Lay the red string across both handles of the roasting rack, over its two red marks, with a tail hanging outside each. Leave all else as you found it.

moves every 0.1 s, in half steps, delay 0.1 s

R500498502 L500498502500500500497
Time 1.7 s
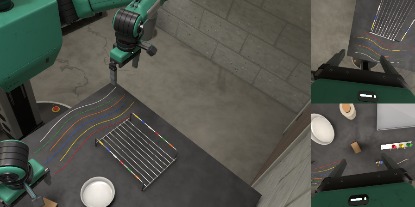C549 R439701327500600500443500418110e348659314 L496678435499600500443500418110e522635523

R498498500 L495500495500504500500
R494496497 L488504486500512500491
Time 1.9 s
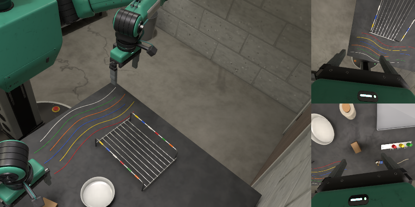C549 R439701327500600500443500418110e348659314 L496678435499600501443500418107e522635523

R493494493 L476510468500524500500
R493494493 L463518448500536500487
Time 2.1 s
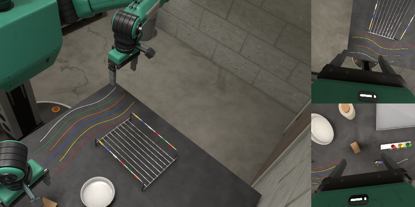C549 R439700327500600500443500418110e347659314 L494679433499600501438500422098e522635521

R492496489 L452524428500548500500
R488494484 L442528412498558500487e494510392
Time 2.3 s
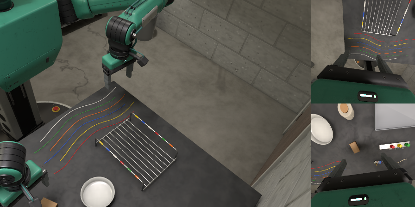C549 R438700326500600500443500418110e347659314 L490682426499600501427500432085e523636514

R485492480 L437530408498564500500e487512385
R485490480 L437532408498564498487e481514386
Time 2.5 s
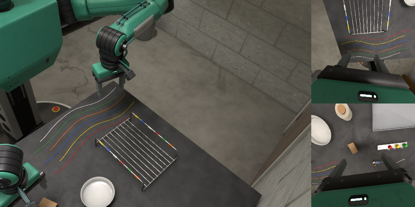C549 R437700323500600500443500418110e345659314 L484685416499600501413500451072e522637503

R483490479 L437532408498564500500
R481490475 L439530408498564500487
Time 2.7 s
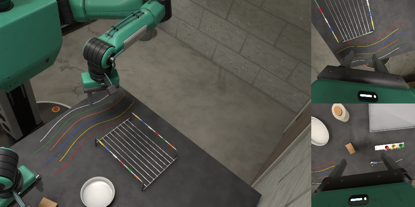C549 R435699321500600500443500418110e344659314 L477688406500600501404500473059e520638490

R480488471 L439530408500564500500
R478486468 L437530406498566500487
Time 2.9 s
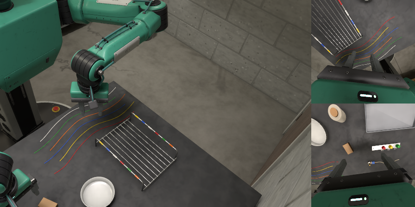C549 R433698318500600500443500418110e342659315 L470692395500600501400500497046e517641478

R476488470 L437532406498564500500e448526399
R478488472 L437532408498564500491e442522404
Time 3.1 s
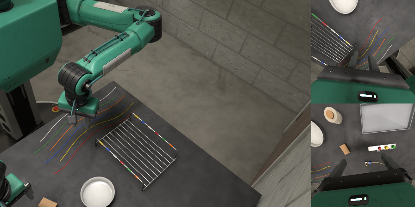C549 R431697314500600501443501418110e340659315 L463696385500600501402500522033e512644467

R481488475 L444534415498560500500e442526414
R483490477 L451540424498552500496e446532427
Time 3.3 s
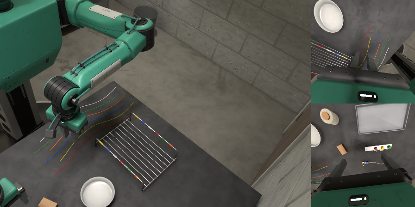C549 R428696311500600501443501418110e337659315 L456699375500600501410500544024e505646456

R485490480 L464552442498540500500e458538445
R487490482 L475564462498528500500e471540463
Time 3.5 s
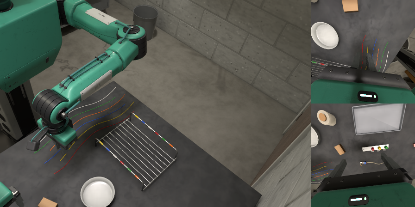C549 R427695308500600501443501418110e336659316 L451704367500600501420500560020e499650448

R490492486 L489568480498514500500
R493494491 L497564495
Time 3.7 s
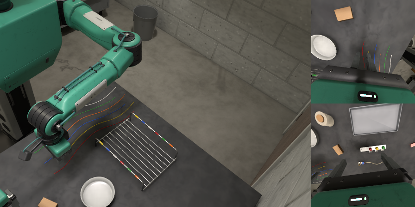C549 R425694306500600501443501418110e335659316 L449712363500600501425500567020e496654444

R493494493 L500550502
R493494495 L500534502498500500500
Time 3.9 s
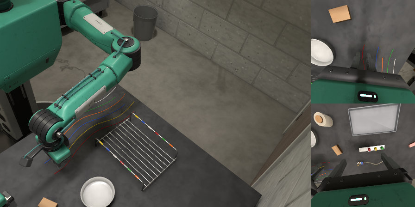C549 R425694304500600500443500418110e334659316 L449719363500600501426500567020e495658443

R494496497 L500516502
L500506502
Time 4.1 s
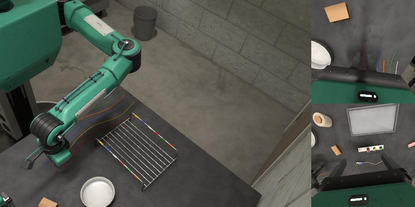C549 R424694304500600500443500418110e334659316 L449722363500600500426500567020e496660443

R500498502
hold
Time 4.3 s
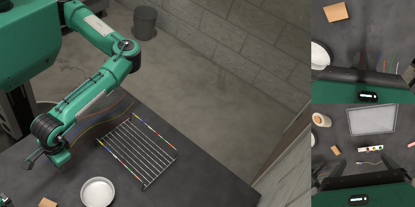C549 R424694303500600500443500418110e334659316 L449722363500600500426500567020e496661443

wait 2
L499496504
R499494506 L499494506
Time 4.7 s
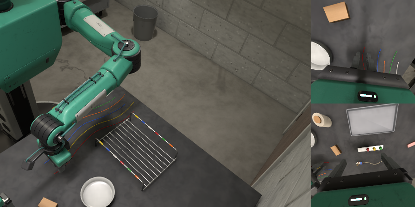C549 R424694303500600500443500418110e334659316 L449722363500600500426500567020e496661443

hold
hold
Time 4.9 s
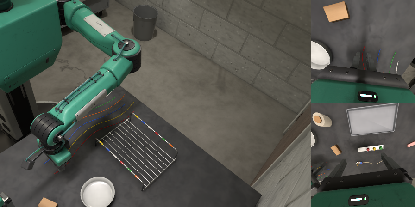C549 R424693304500600500443500418110e334659316 L449722363500600500426500567020e496661443

hold
L500500502
L501502504
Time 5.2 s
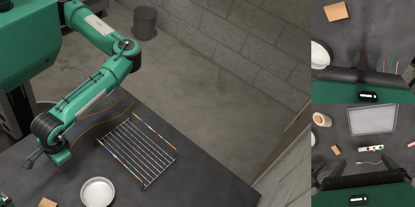C549 R424693304500600500443500418110e334659316 L449722363500600500426500567020e496661443

L503506507500498502500
L503508507
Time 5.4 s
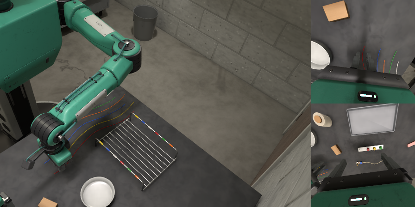C549 R424693304500600500443500418110e334659316 L449722363500600500426500567020e496661443

L501508504
L499510504
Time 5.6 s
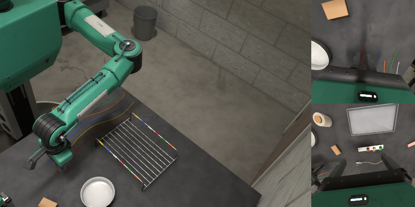C549 R424693304500600500443500418110e334659316 L450724364499600500425500566020e497662444

L499510504
L500510502
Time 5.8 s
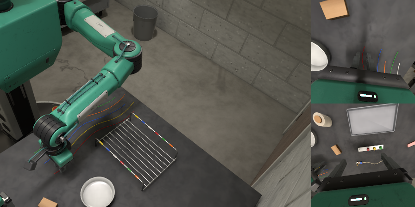C549 R424693304500600500443500418110e334659316 L450725364499600500425500566020e497663444

L500510502
L500510502
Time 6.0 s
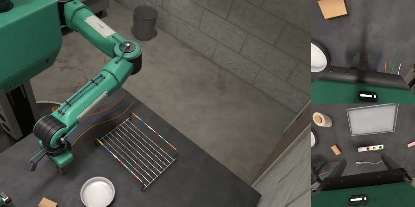C549 R424693304500600500443500418110e334659316 L450726364499600500425500566020e497663444

L499508504
L499508504
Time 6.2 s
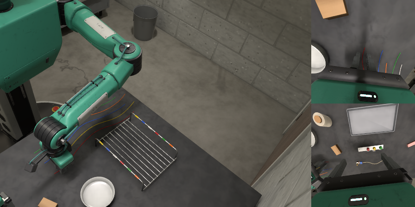C549 R424693304500600500443500418110e334659316 L450727364500600500425500566020e497664443

L500498502
hold
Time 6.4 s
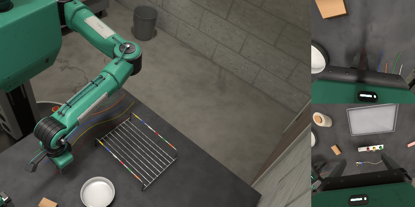C549 R424693304500600500443500418110e334659316 L450727364500600500425500566019e497664444

hold
hold
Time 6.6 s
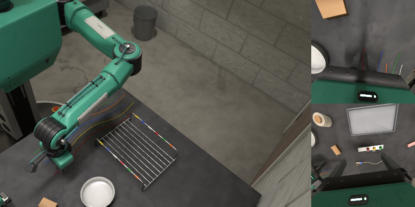C549 R424693304500600500443500418110e334659316 L450727363500600500425500566020e497664443

hold
hold
L499498504500500500480
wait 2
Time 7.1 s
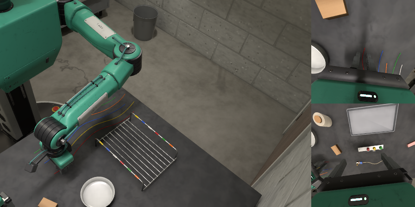C549 R424693304500600500443500418110e334659316 L450727364500600500425500566020e497664443

hold
L500496502
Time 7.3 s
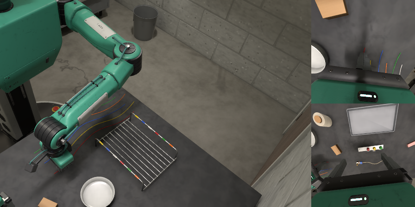C549 R424693304500600500443500418110e334659316 L450727364499600500425500566000e497664444

L499488504
L501474506
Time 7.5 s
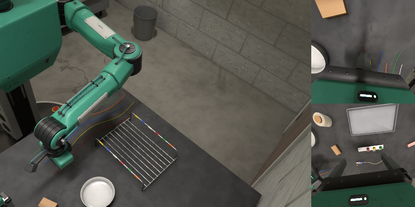C549 R424693304500600500443500418110e334659316 L450727364500600500425500566000e497664444

L506456511
L512440516
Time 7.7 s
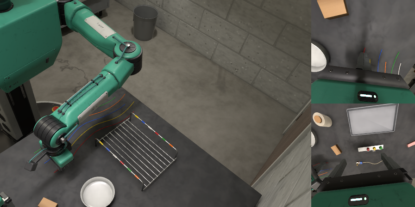C549 R424693304500600500443500418110e334659316 L450725364500600500425500566000e497663444

L519422523
L524410532e518448527
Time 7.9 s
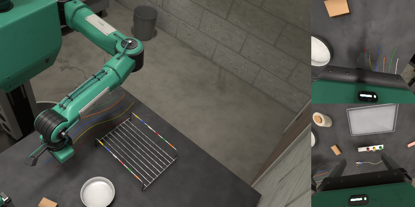C549 R424693304500600500443500418110e334659316 L451719365500600500425500566000e498660445

L531404539
L536402546
